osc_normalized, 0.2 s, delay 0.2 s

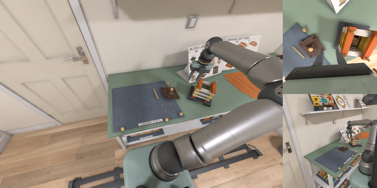R 428 -334 163, 0 6 -100, -46 -88 -6, 39. Base. Camera 8 133 589, 64 -15 -75, -22 -98 0

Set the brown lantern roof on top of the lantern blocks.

[0.068, 0.271, -0.117, 0.063, -0.025, 0.243, 0.29, 0.000, 0.000, 0.000]
